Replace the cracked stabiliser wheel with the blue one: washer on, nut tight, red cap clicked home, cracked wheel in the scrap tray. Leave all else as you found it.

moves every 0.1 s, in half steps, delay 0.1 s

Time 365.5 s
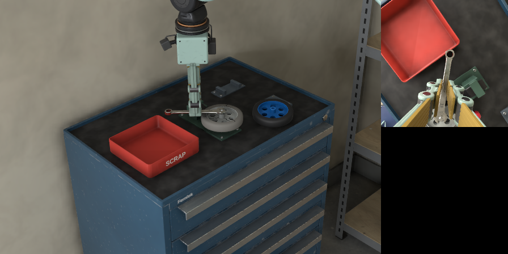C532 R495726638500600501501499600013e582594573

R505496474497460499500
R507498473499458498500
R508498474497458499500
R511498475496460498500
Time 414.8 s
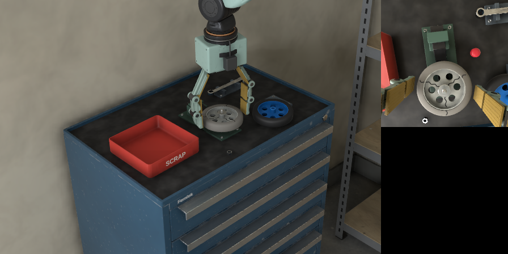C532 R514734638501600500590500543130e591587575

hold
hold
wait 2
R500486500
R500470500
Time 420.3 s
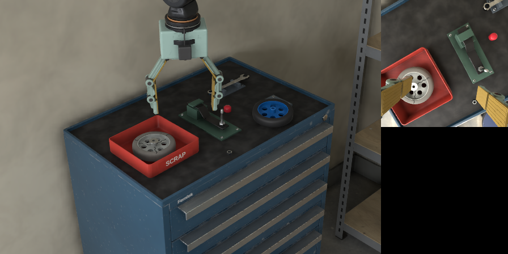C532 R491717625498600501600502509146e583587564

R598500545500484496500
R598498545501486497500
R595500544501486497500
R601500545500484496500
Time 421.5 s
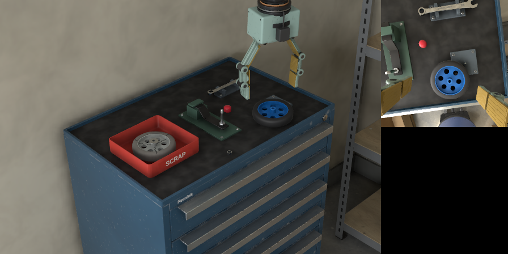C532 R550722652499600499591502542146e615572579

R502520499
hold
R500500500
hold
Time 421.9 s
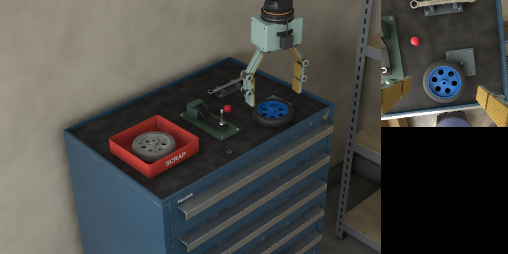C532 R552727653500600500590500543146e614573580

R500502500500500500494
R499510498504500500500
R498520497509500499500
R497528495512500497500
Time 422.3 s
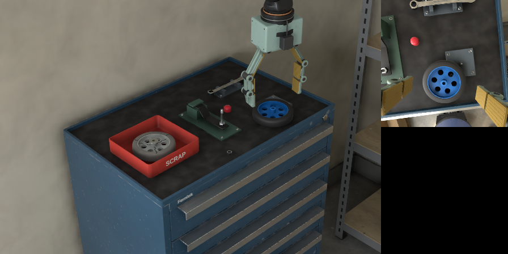C532 R553728653500600501590499543140e614573580

R497534499512500497500
R498538501
R502536503
R502532503
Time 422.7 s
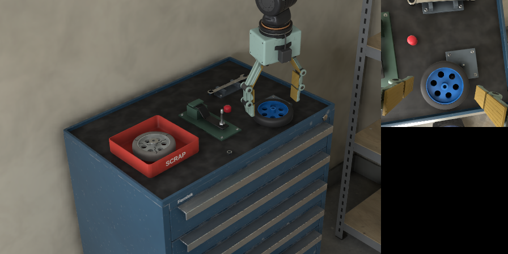C532 R552735653502600508590495542140e611575579

R501526502
R500514500
R500504500
hold
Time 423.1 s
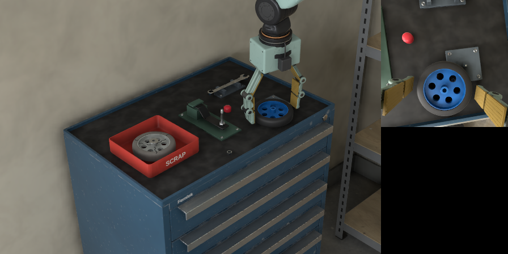C532 R552741653502600508590495542140e609577581

R500500500500500500468
hold
hold
hold
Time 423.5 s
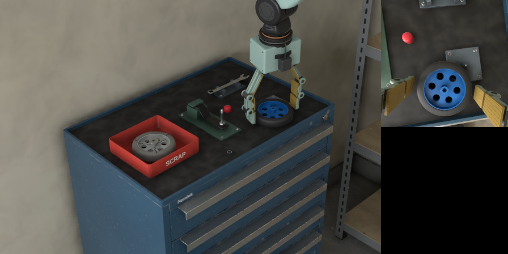C532 R552740653502600508590495542130e609577581

hold
hold
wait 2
R500484500
R498468501
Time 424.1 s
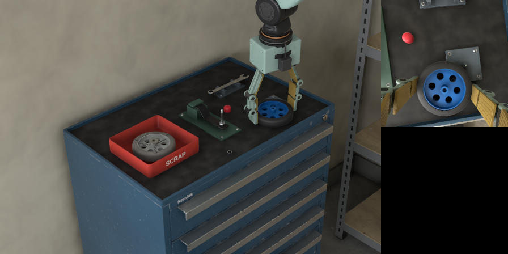C532 R552740653502600508590495542120e609577581

R497446499
R494434497
R474420487497500499500
R448422479493500500500
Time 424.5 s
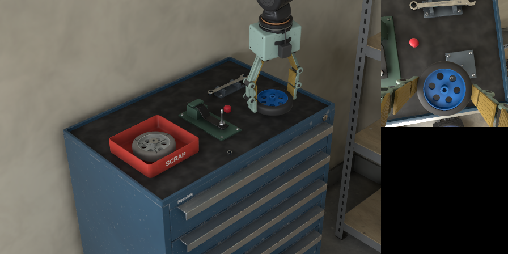C532 R551728653501600508590495542120e612572577

R422448469491500501500
R404476463491500501500
R395496459492498502500
R395502459492498502500
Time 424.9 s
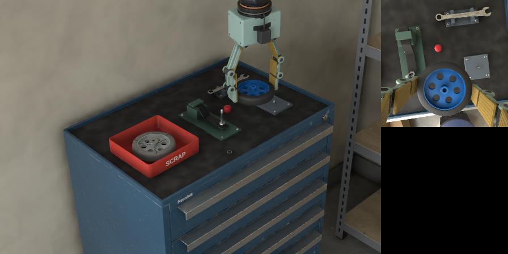C532 R534718646502600503591497542120e608573573

R406506462
R421510468
R449516481
R476518491
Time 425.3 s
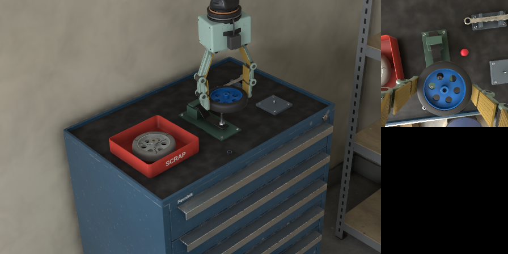C532 R516719639502600500590498543120e596580572

R495512499
hold
hold
R500500500
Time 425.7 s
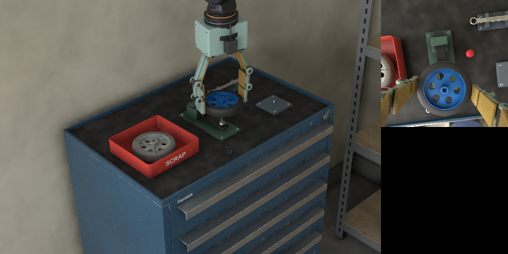C532 R514722638500600500590500543120e594582572

hold
R498504501
R498508501
R500512500
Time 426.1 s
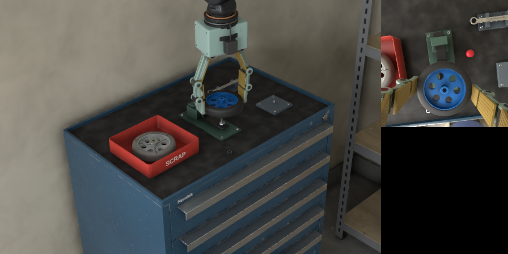C532 R514722638500600500590500543120e594582572

R500510500
R500510500
R500512500
R500512500
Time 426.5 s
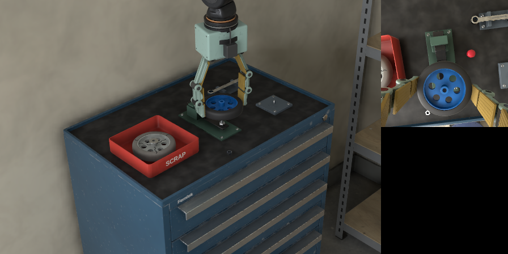C532 R514725638500600500590500543120e593583572

R500510500
R500510500
R500516500
R500520500
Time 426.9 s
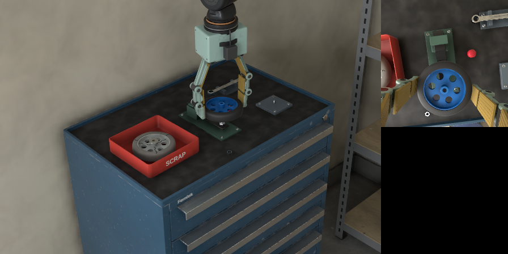C532 R514726638500600500590500543120e593583573

R500526500
R500530500
R500534500
R502516499
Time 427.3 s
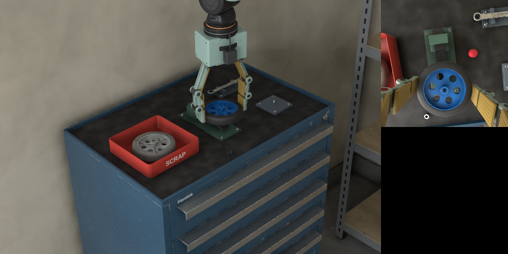C532 R514730638501600500590499543120e592585573

R500506500
R500510500
R500510500
R500508500
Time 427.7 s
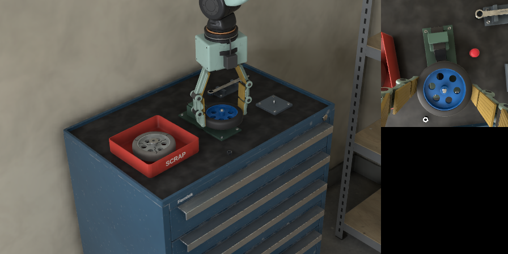C532 R514733638500600500590500543120e591586574

R500508500
R500506500
R500502500
hold
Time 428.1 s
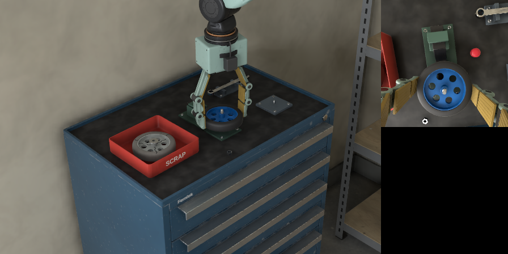C532 R514734638500600500590500543120e591586575

hold
R500500500500500500516
hold
hold
hold
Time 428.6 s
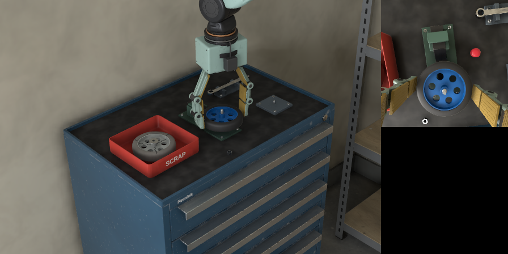C532 R514734638500600500590500543134e591587575

hold
hold
R500494500
R500480500
R499456498
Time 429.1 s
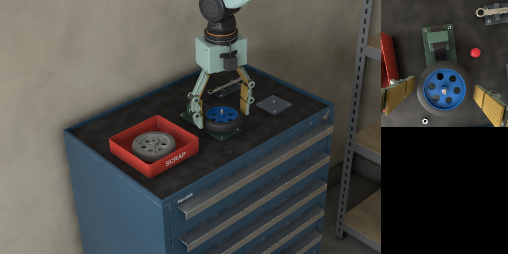C532 R514734638500600500590500543136e591586574

R497430499
R480426489500506500460
R447446473500516500460
R418472460499522498460
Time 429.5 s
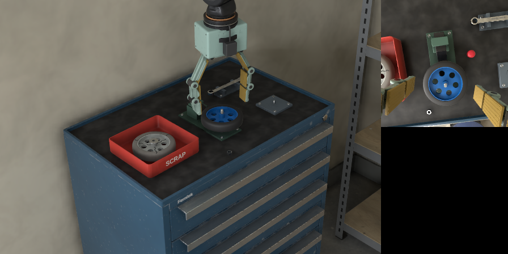C532 R513721637499600500591500542136e594582571

R408490454499526498460
R405500453500528500460
R406504451500528500460
R404504452498528501460
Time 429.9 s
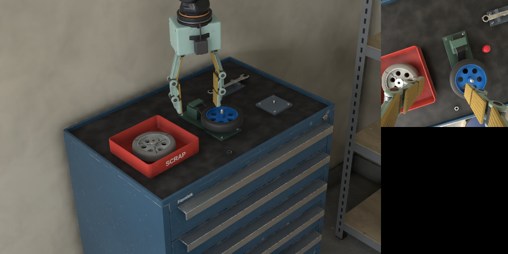C532 R494717629501600500597499524095e584587566

R404504452499528503460
R411510455499526503470
R416520456499522503500
R436532470499518503500
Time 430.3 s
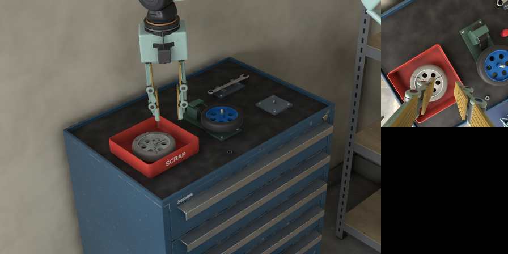C532 R475717618501600500600499503041e572598562

R464536482500510504500
R489526493
hold
R500504500
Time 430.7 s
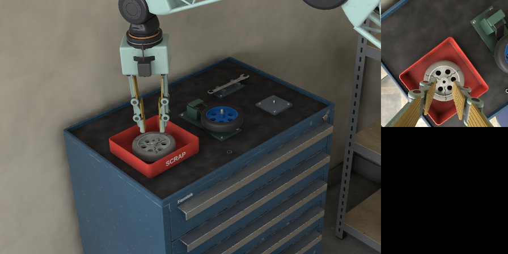C532 R466723614501600500600499495040e565605560

hold
R498500501500500500500
hold
hold
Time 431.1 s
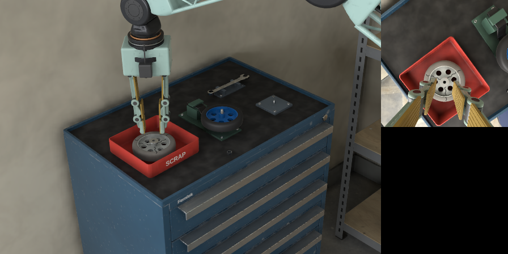C532 R466723614500600500600500495040e566604561

R500514500500500500497
R500528500
R500538500
R500534500
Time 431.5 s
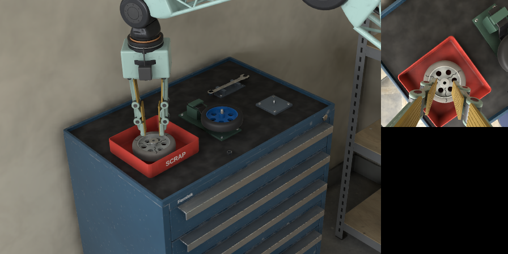C532 R466726614500600500600500495037e565606561

R500530500
R500526500
R500514500
R500504500
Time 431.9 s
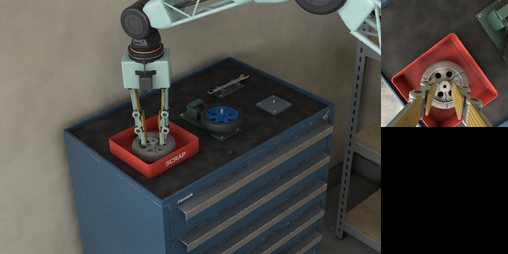C532 R466733614500600500600500495037e563608562

hold
R500500500500500500481
hold
hold
hold
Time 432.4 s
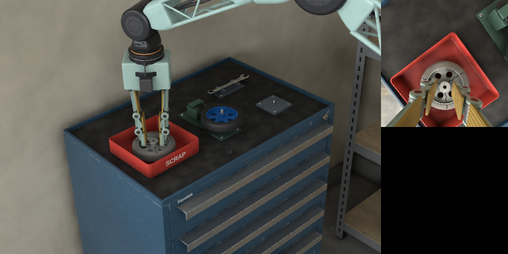C532 R466734614500600500600500495034e563608562

hold
hold
R500500500500500500493
R500500500500500500504
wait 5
R500486500
R503470501
R509444504500496500500
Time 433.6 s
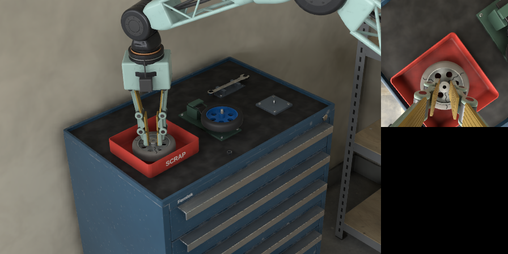C532 R466733614500600500600500495024e564608562

R520430511500492500500
R546434524500482500500
R572454536499472498500
R588478543497464499500
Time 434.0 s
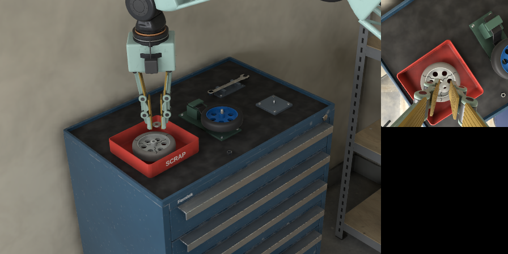C532 R471720616499600501600501502024e570599561

R592492546499462498500
R593500548499462498500
R593500548500462496500
R592500546500462496500
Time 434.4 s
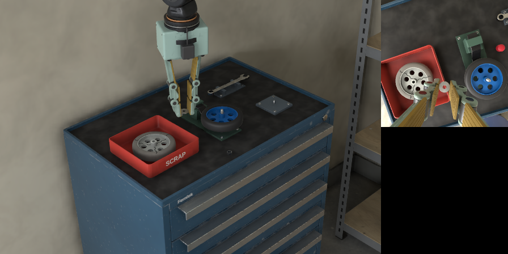C532 R490717626498600500595502530024e582588565

R591504544501464497500
R582512540501468497500
R566522533501474497500
R537528520501484497500
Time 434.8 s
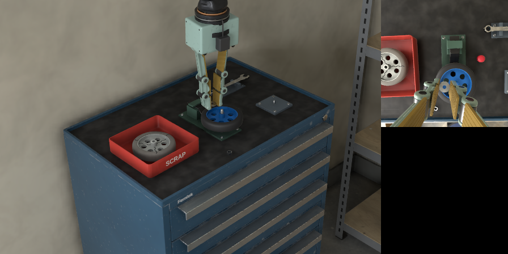C532 R509718636498600500584502554024e593581570

R516526507
R501516502
hold
R500498500502500499500
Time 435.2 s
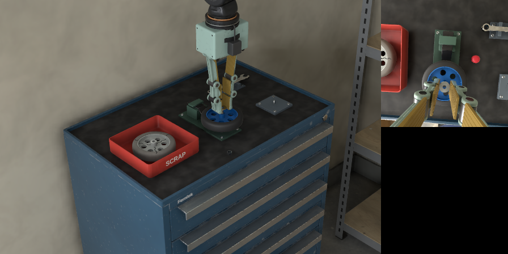C532 R514724638499600500580501560024e594582572

hold
hold
R500506500
R500510500
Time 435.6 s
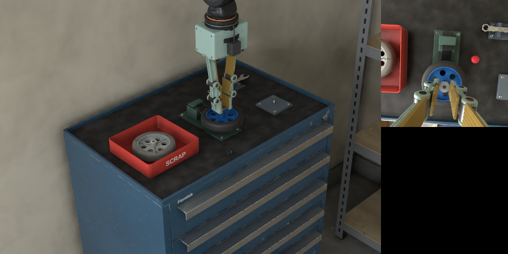C532 R514723638500600500580500560024e594582572

R500514500
R500512500
R500514500
R500512500
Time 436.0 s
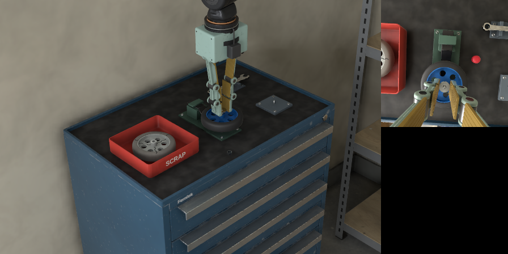C532 R514726638500600500580500560024e593583573

R500508500
R500504500
hold
R500502500
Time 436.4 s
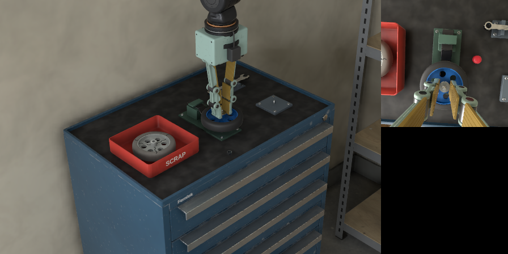C532 R514728638500600500580500560024e593584573

hold
hold
R500502500500500500512
hold
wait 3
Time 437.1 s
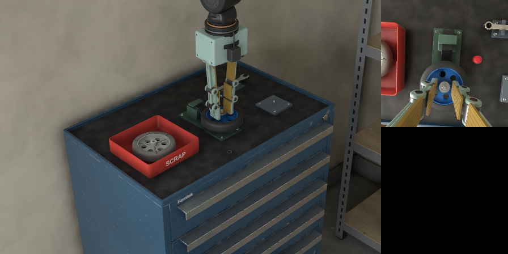C532 R514728638500600500580500560036e593584573

hold
R500492500
R500478500
R501462490500488500500
R503452473500466500500
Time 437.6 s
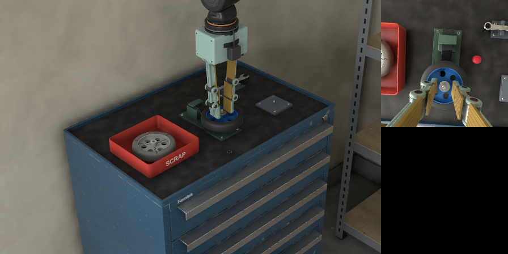C532 R514726638500600500580500560036e593583573

R505456453499446498488
R507470440499432498500
R506490439499426498500
R508498435499424498500
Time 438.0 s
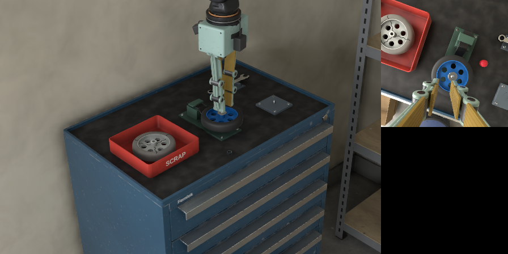C532 R515717630499600500554500584024e597576566

R508506438499424498500
R508518435499424498500
R506540443497432499500
R506562455497446499500
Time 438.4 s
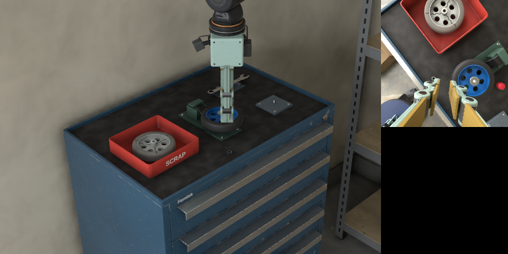C532 R517719616500600501499499600024e598571558

R503566470497464499500
R503552485497482499500
R502530496
hold
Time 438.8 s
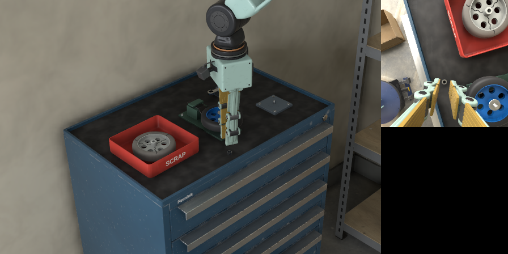C532 R517731609500600500470500595024e594573557

R500502500
hold
hold
R498510501501500502497
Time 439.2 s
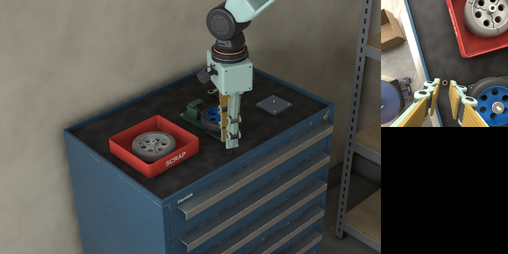C532 R518733609500600500470500595024e593574558

R498520501
R500530500
R502530499
R500528500
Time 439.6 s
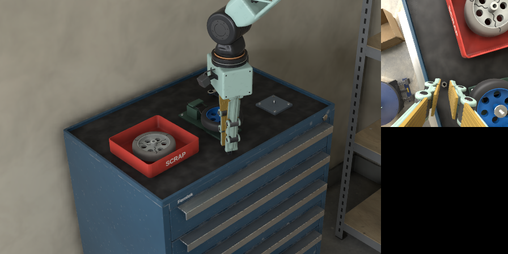C532 R517737609500600500470500595021e592575559

R500522500
R500512500
hold
R500500500500500500490
